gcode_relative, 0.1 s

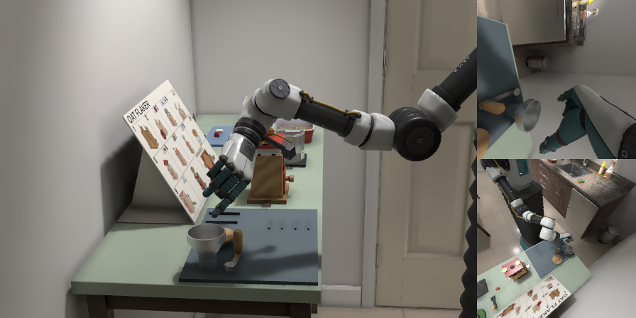R 657 -132 148, 71 6 -70, -8 100 0, 64, tips 15 -8 124, 15 99 126, 6 43 74, -10 40 66, -21 39 59. Base. Camera 728 986 609, -10 -94 -32, -99 12 -4

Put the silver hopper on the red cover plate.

G91 G1 X3.3 Y-0.1 Z-11.7 A0.0 B0.0 C0.0 S64.2
